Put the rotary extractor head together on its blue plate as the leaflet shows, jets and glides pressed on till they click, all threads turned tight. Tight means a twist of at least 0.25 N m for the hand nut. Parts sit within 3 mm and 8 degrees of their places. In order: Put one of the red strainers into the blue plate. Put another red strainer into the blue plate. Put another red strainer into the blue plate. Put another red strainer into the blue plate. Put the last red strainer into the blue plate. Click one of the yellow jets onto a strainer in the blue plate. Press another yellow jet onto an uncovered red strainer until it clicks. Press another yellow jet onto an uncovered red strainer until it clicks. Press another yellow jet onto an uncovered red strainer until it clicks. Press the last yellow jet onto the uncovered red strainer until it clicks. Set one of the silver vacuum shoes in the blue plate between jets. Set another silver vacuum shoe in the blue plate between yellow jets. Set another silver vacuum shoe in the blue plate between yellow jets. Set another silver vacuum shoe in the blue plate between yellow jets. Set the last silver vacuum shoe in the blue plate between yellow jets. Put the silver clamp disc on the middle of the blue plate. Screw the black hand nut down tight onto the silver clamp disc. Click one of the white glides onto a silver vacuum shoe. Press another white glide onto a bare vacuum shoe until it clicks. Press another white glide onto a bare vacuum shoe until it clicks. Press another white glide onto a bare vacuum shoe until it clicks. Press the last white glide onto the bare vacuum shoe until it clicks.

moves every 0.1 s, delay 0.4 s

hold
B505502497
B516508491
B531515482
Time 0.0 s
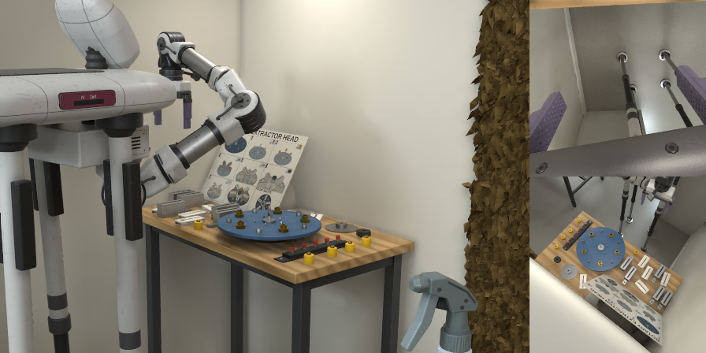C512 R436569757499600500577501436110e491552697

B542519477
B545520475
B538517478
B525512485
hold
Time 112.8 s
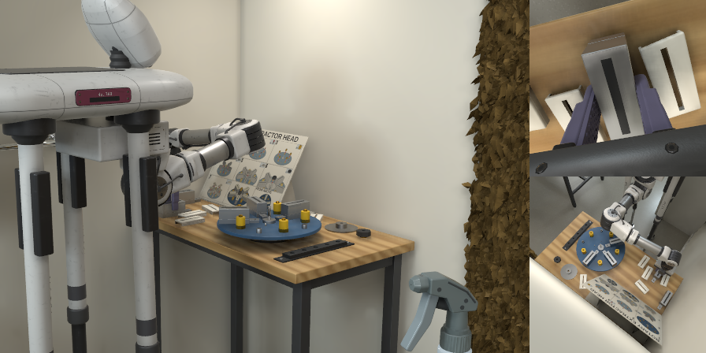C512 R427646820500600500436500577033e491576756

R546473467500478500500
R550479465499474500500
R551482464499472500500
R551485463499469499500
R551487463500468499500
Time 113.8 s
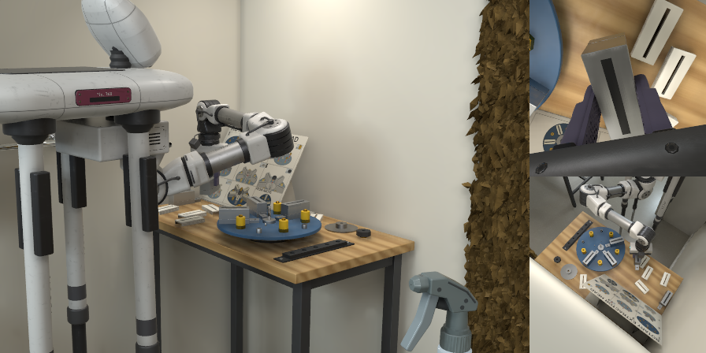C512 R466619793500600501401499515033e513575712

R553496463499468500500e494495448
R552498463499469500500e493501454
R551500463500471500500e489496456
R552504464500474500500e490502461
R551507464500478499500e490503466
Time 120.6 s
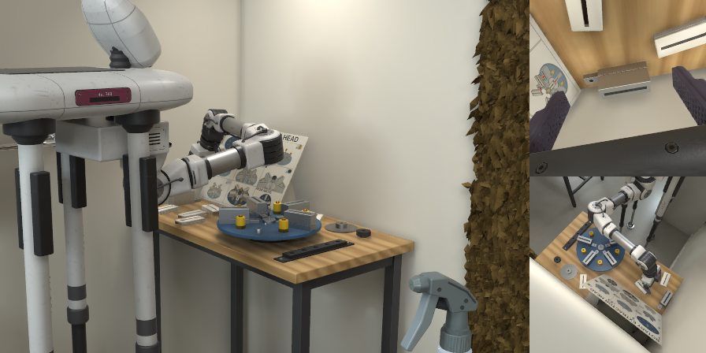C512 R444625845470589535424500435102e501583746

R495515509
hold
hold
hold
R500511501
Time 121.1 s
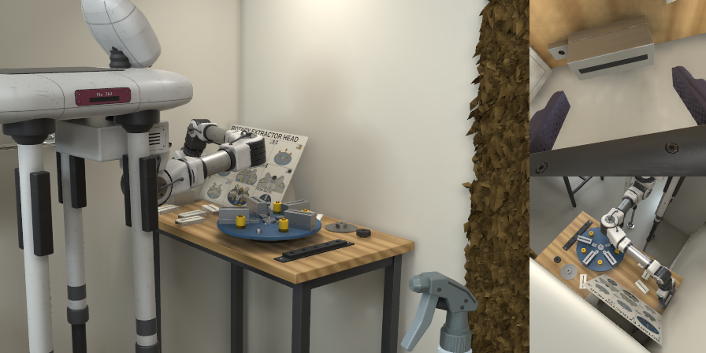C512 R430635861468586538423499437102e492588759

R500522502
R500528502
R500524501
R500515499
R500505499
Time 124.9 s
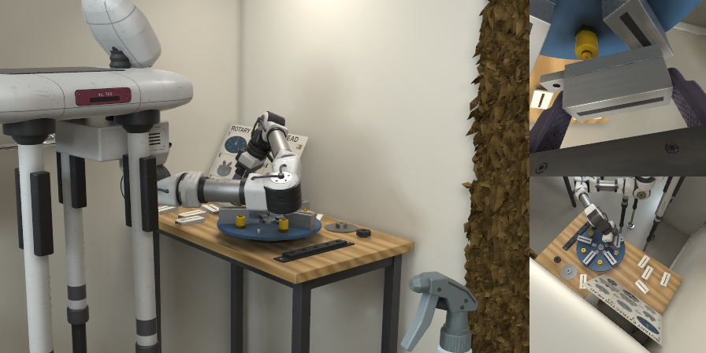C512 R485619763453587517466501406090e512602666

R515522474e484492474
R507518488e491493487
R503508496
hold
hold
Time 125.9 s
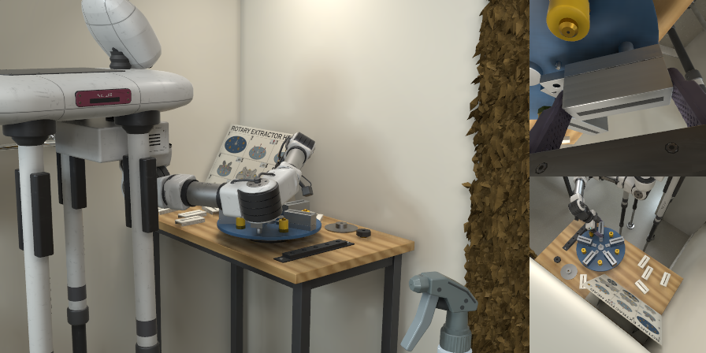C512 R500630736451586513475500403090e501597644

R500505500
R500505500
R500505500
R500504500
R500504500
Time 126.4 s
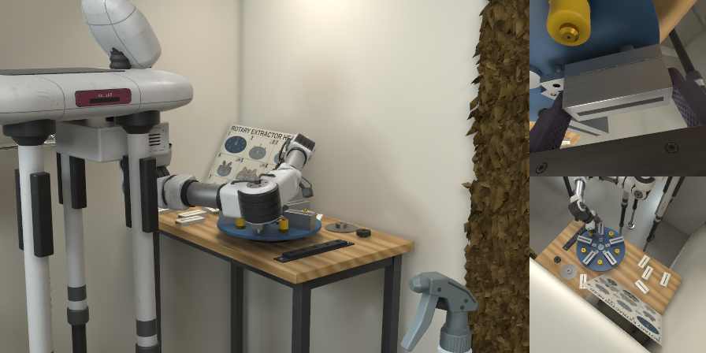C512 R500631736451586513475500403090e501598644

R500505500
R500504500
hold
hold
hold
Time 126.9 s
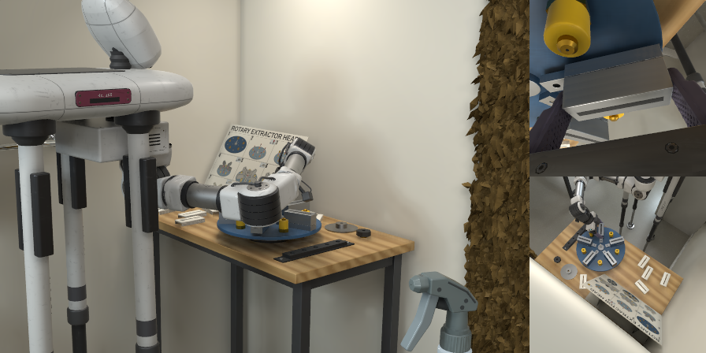C512 R500634736451586513475500403090e501600644

R500500500500500500510
hold
hold
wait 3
R500494500
R500482500
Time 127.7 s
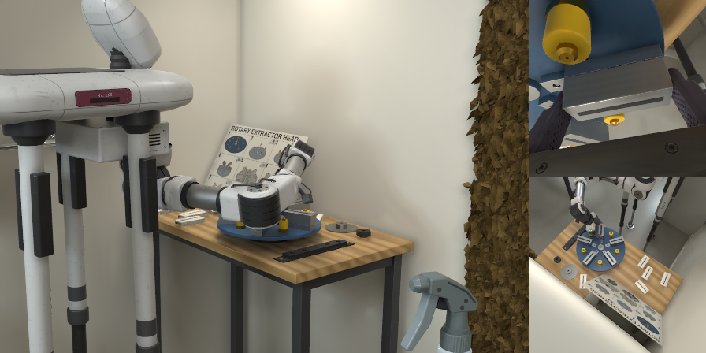C512 R500635736451586513475500403100e501600644

R501473501
R503472502
R503479502
R501490502
hold
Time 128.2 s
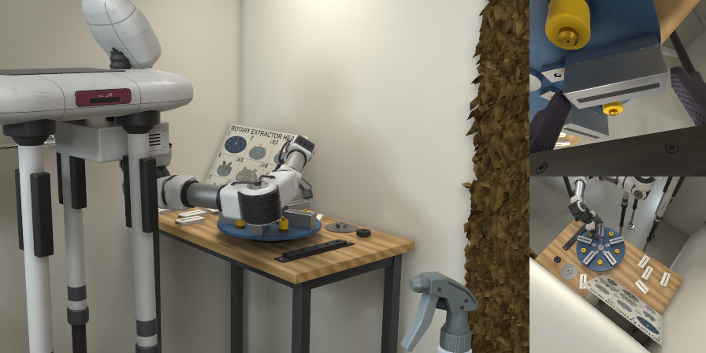C512 R500629736451586513475500403100e501597644

R500500500
hold
R505500503500500499460
R513501510500500499460e506496509
R524502519499500497460e512492520
R535503527499500494460e516490529
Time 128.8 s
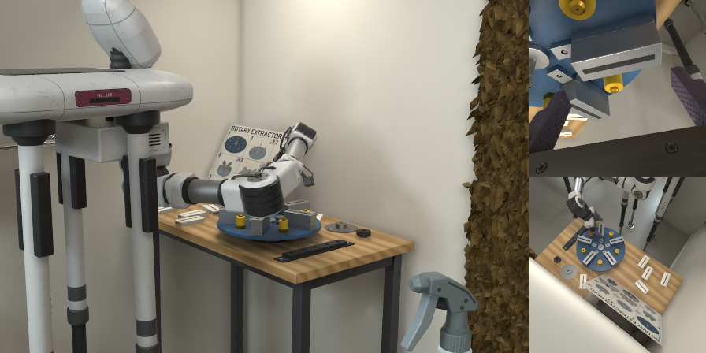C512 R501623737451586513475500403100e502594646

R542504533498500491472
R546505535497500489500
R547506536497500487500
R548507536497500486500
R549508536497500485500
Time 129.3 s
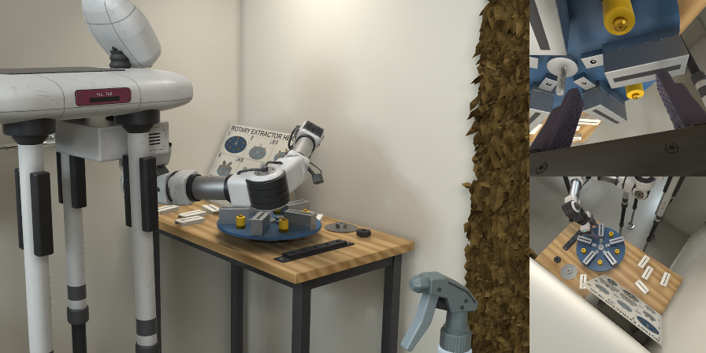C512 R512624746456589512475500403059e508590658

R549509536497501485500
R548511536497501486500
R547513535497500487500
R545517534498500488500
R543522532498500489500
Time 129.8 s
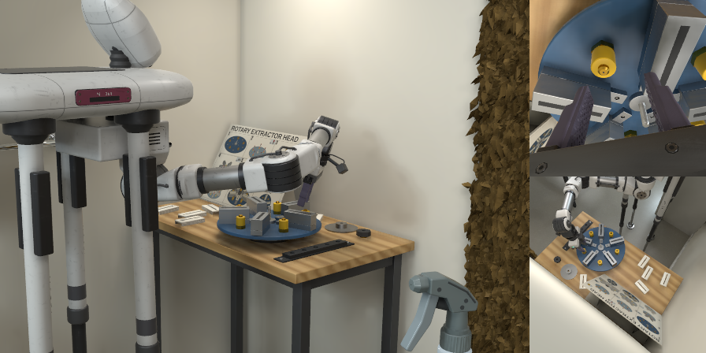C512 R537628764477597506475500403052e515585681

R535525526498500492500
R522526517499500495500
R511521508
R505511503
hold
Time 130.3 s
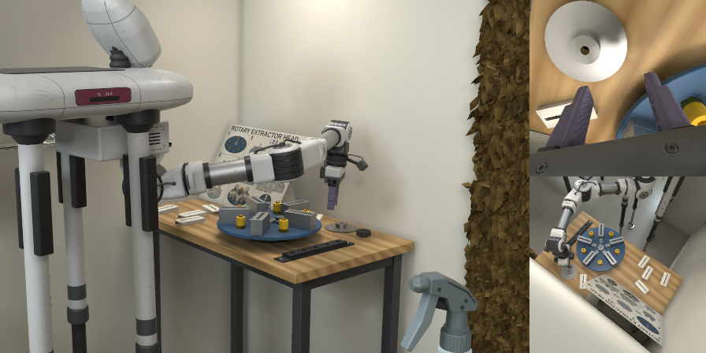C512 R560636781496600501475500403052e516586705

hold
hold
R500508501
R500516501
R500520501
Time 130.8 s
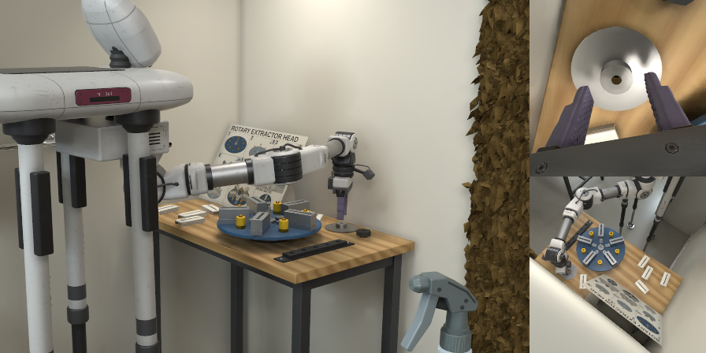C512 R564643785499600500475500403052e516589708

R500517500
R500511500
hold
hold
hold
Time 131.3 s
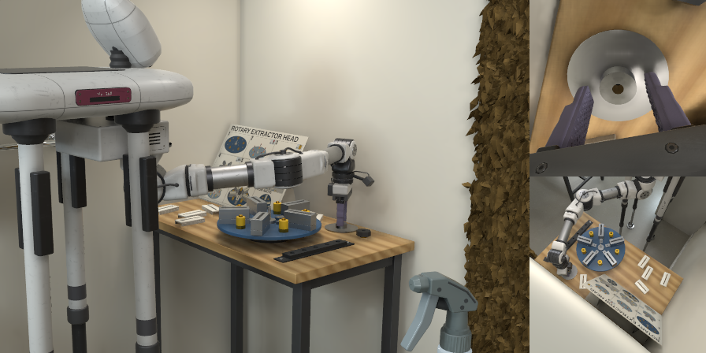C512 R564650785500600500475500403052e517592708

R500500500500500500460
R500500500500500500460
R500500500500500500460
hold
R500500500500500500460
hold
R500493500
R500480500
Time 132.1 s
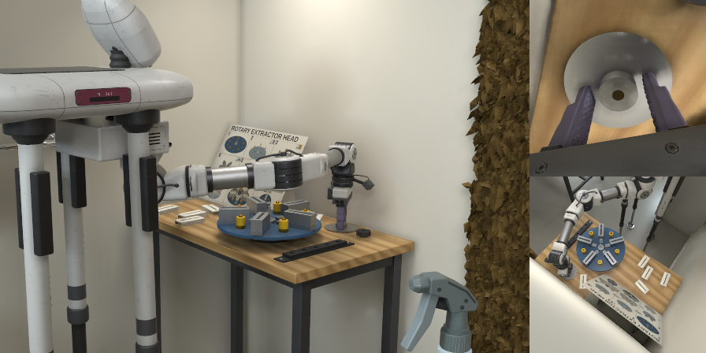C512 R564651785500600500475500403035e517593708

R498464499
R493451497
R484449493
R472454488
R462464483
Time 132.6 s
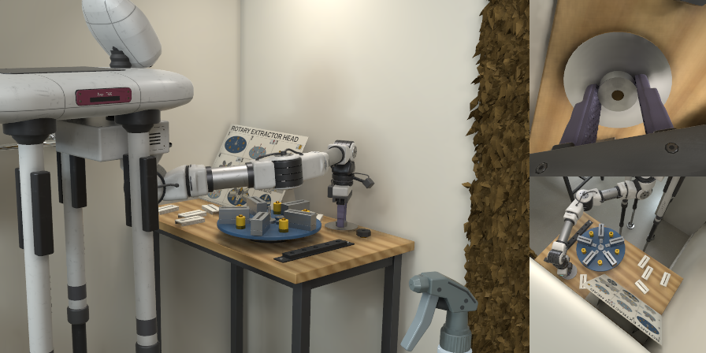C512 R564646785499600500475500403035e516589708

R454473480
R450481479
R448487478
R447493477
R446498477
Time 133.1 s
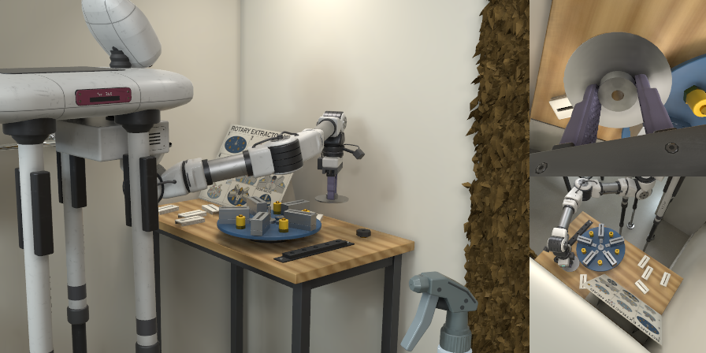C512 R551624780500600500475501403035e515578695

R448502478
R450506479
R457510482e494499478
R469513487e496501485
R483512493e498502490
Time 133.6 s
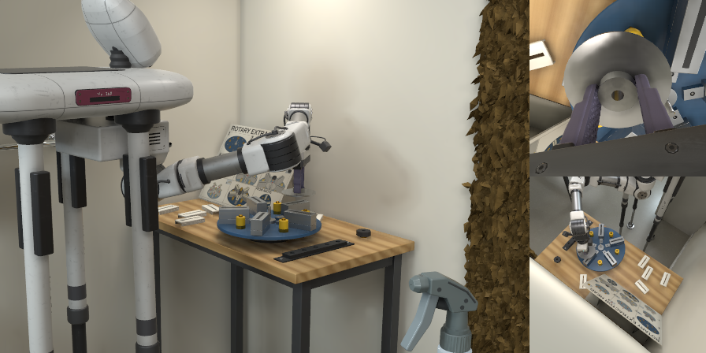C512 R524620768500600501475501403035e512574677

R493507497
R498501499
hold
hold
R500500500
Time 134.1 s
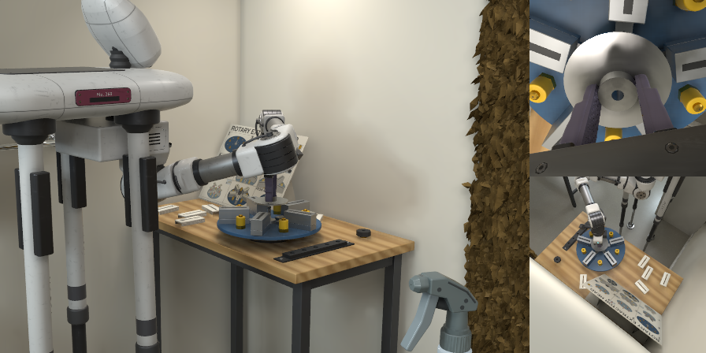C512 R508625761500600500475500403035e510574670

R500501500
R499503500
R499504501
R500505501
R500504500
R500504499
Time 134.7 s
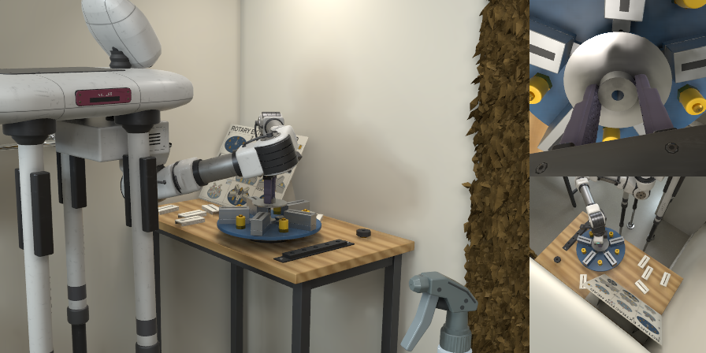C512 R508626761499600500475500403035e510574670

R500505499
R500505500
R500505500
R500505500
R500505500
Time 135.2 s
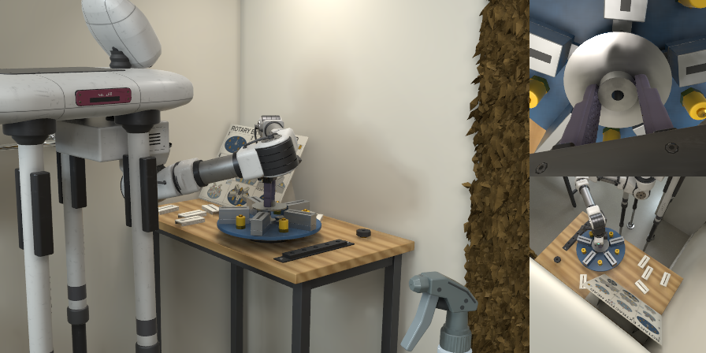C512 R508629761500600500475500403035e510576670

R499504500
R499504500
R500504500
R500505500
R500505500
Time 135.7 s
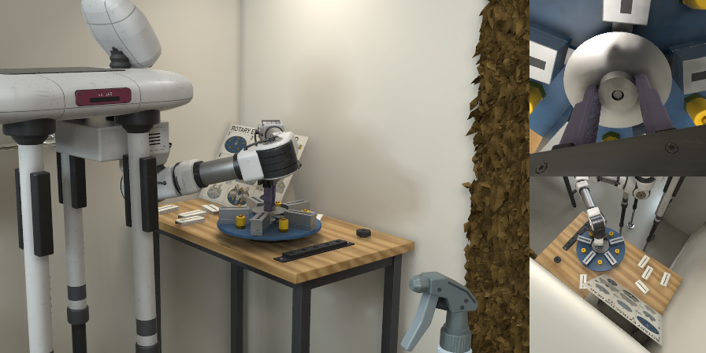C512 R508632761499600500475500403035e511577670

R500505500
R500504500
R500504500
R500503500
hold
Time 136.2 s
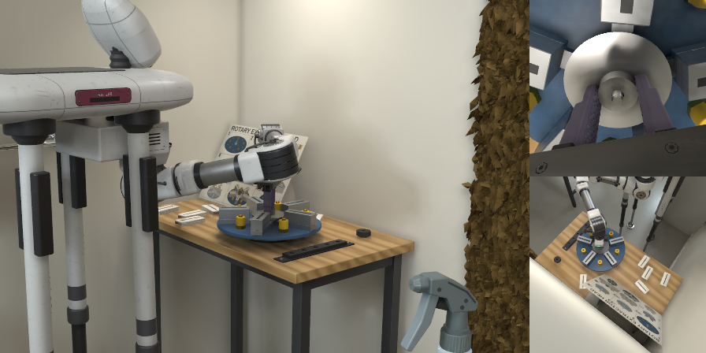C512 R508635761499600500475500403035e511579670

hold
hold
R500500500501500499521
hold
R500500499500500500500
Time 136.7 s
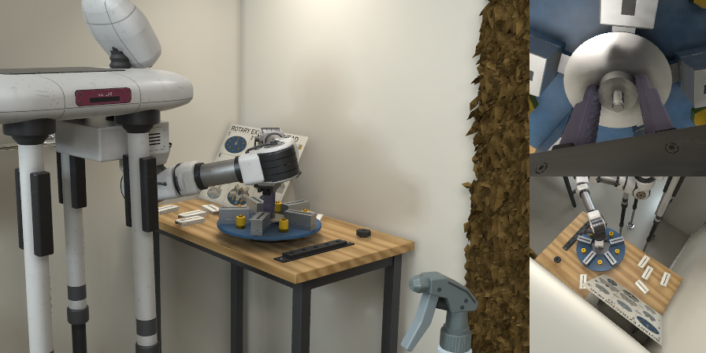C512 R508637761499600500475500403035e511580670

hold
R499499500
hold
R501494500
R504483500500499500500
R515474500500498500500
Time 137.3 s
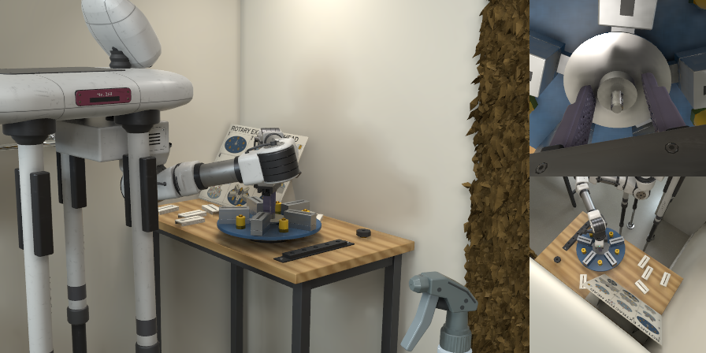C512 R508637761500600501475501403056e511580670

R532472501500496500500
R547477501500495500500
R554484501500493500500
R557492500500492500500
R559497501500491500500
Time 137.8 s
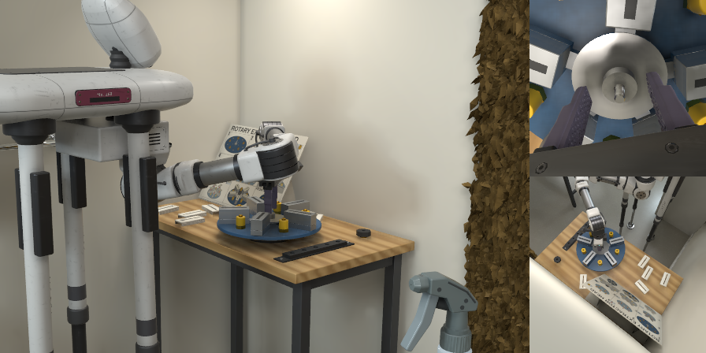C512 R512629761500600501477501403056e511576670

R560501501500491499500
R560505501499491499500
R558510501499491499500
R557515501500491499500
R555522501500492499500
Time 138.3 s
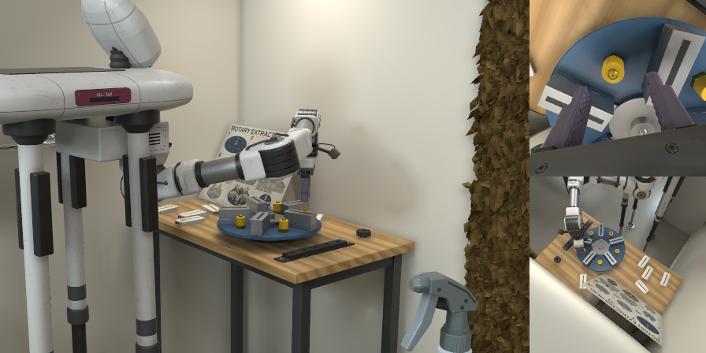C512 R541623762499600501490501400056e513579677

R550529501500493499500
R538534501500495499500
R523533500
R511524501
R504512500
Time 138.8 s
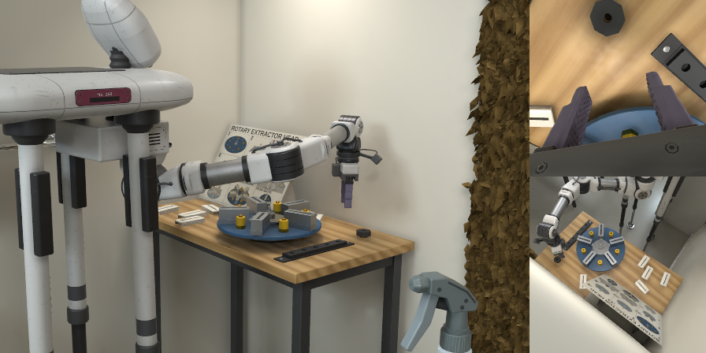C512 R570631762498600500506501400056e516585692

hold
R500500500
hold
R500505500
R499513500
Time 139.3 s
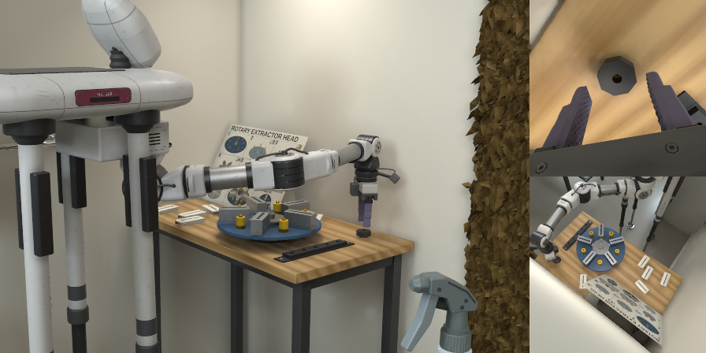C512 R579643762499600500509500400056e517590696

R499520500
R499522500
R500517501
hold
hold
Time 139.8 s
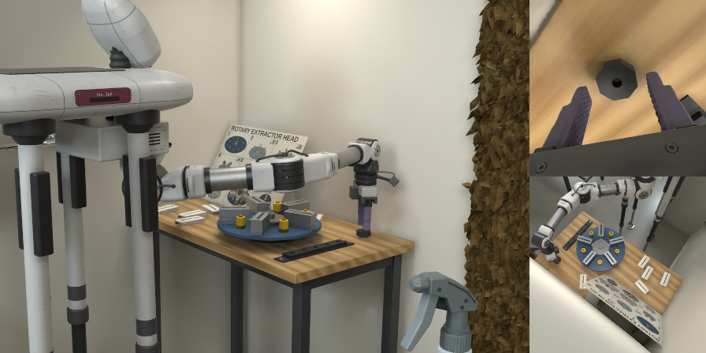C512 R578647762499600500509500400056e517592695

hold
R500500500500500500460
R500500500500500500460
R500500500500500500460
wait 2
R500500500500500500460
R500500500500500500490
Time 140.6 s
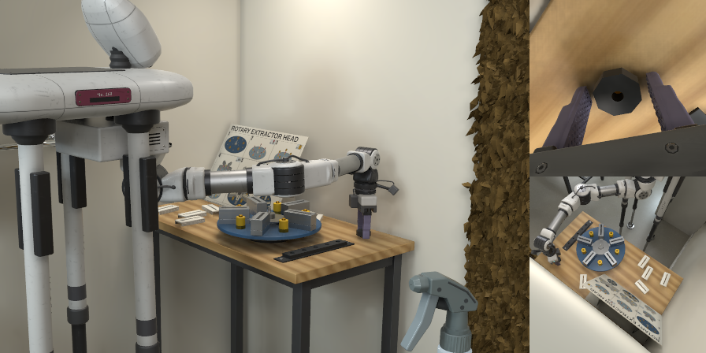C512 R578652762500600500509500400056e517594695

R500500500500500500490
R499494500500500500490
R498483500
R489471499
R474465499
R461466499
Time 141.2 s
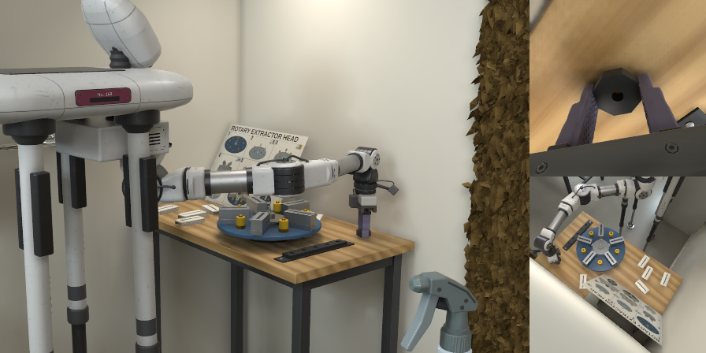C512 R578651762500600500509500400040e517594695

R452470499
R448476499
R446479499
R445482499
R444484499
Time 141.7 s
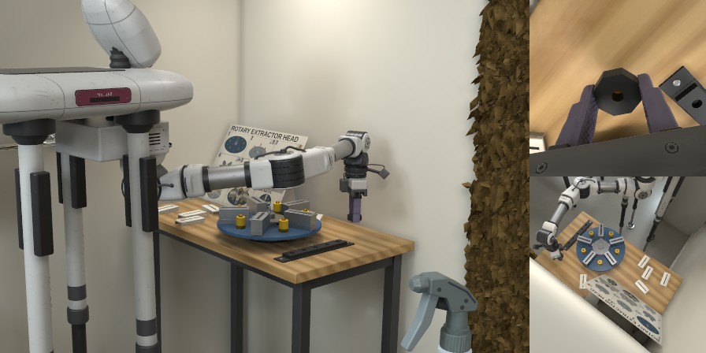C512 R566636762500600500509500400040e516585685

R443487499
R443489499
R444492500
R445495500
R452501500
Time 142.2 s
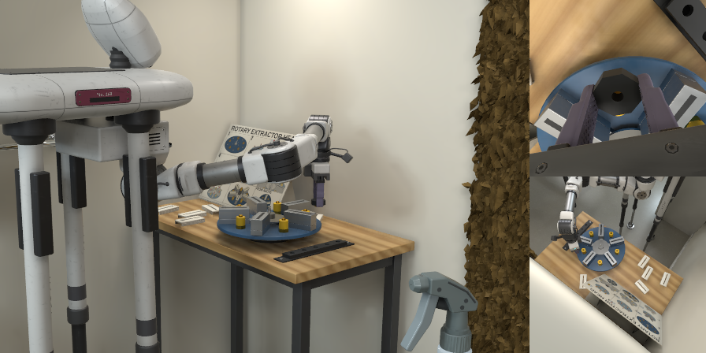C512 R538626762500600500509500400040e512579674

R465507499
R480509500
R491505500
hold
hold
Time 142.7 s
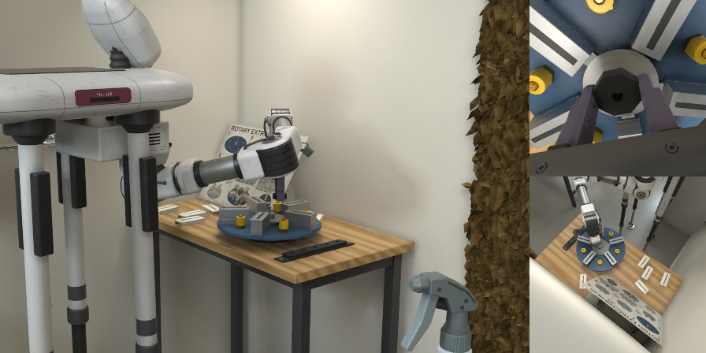C512 R511624761500600500509500400040e511576671

hold
R500501500
R500502500
R500503500
R500504501
R500505501
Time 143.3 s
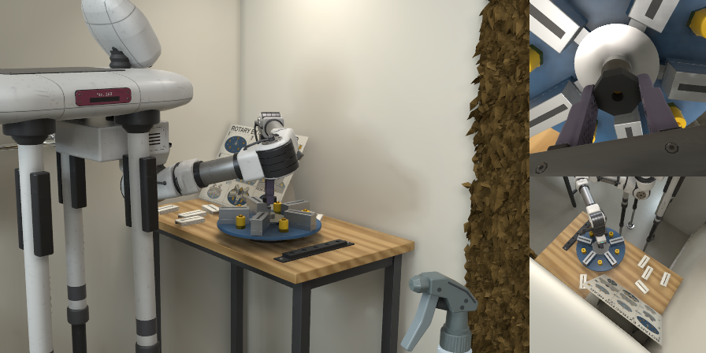C512 R507626761499600500509500400040e511577671

R500505500
R500505500
R500504500
R500504500
R500505500
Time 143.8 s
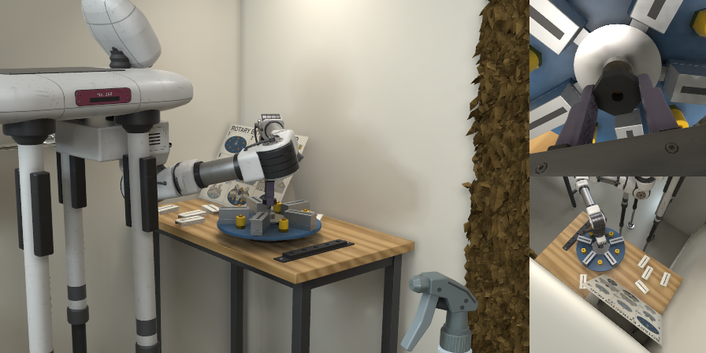C512 R507628761499600500509500400040e511578671

R500505500
R500505500
R500504500
hold
hold
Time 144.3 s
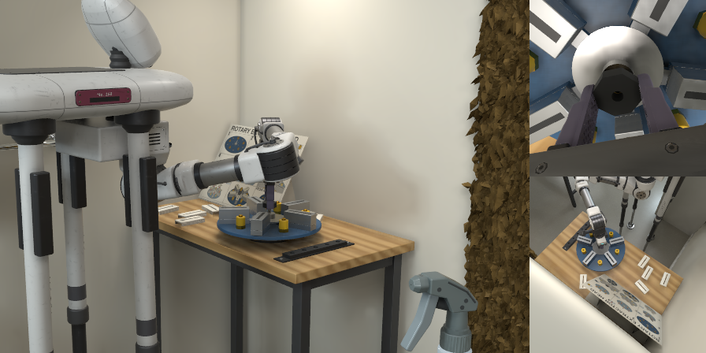C512 R507630761500600500509500400040e511579671

R500500500500524500500
R500500500500548500500
R500500500500559500500
R500500499500560500500
R500500499500561500500
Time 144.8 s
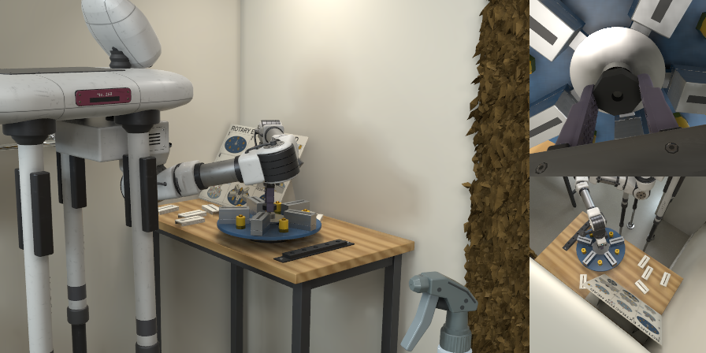C512 R507632761499600500506500400040e511578671

R500500499500562500500e498494500
R500500499500562500500
R500500499500562500500e500500500
R500500499500561500500e500501500
R499500499500561500500e500500500
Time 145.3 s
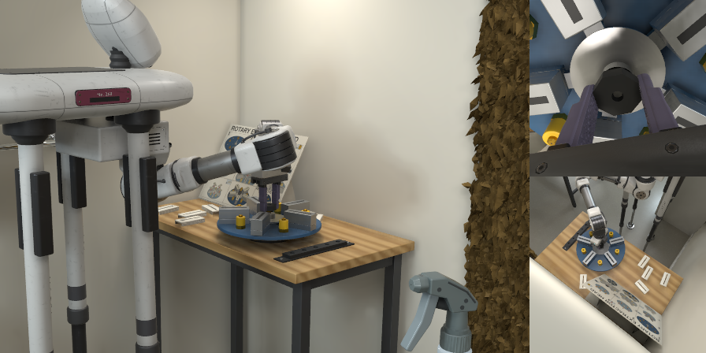C512 R508632761500600500415500447040e509570670

R499500499500562500500e501503500
R499500499500562500500
R499500499500561500500e500501500
R499500499500561500500e500501500
R499500499500562500500e502506500
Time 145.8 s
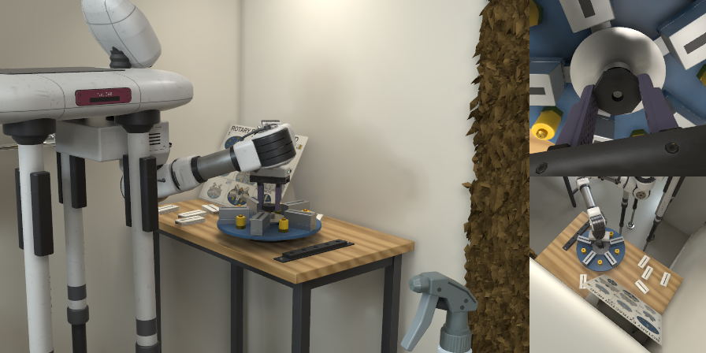C512 R508632761500600500415500552040e509570670

R499500499500562500500e500500500
R499500499500562500500e500500500
R499500500500561500500e500500500
R499500500500560500500
R499500500500556500500
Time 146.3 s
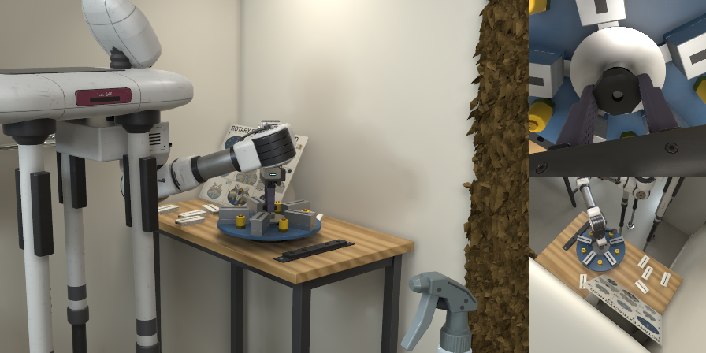C512 R508632761500600500510500600040e509570670

R499500500500536500500
R499500500500514500500
hold
hold
R499500500500500500512
